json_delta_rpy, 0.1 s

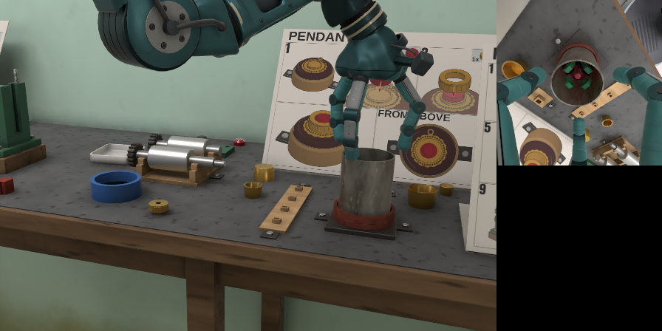R 482 -192 128, 1 0 -100, -56 83 0, 93, tips 0 -55 152, 48 28 152, -47 27 152. Base. Camera -237 -468 317, 80 53 -29, 56 -83 1

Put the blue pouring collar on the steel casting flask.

{"arm": {"position": {"x": -6.1, "y": 18.5, "z": 2.8}, "rotation": {"roll": 0.0, "pitch": 0.1, "yaw": 1.1}, "grip": 0.68}}
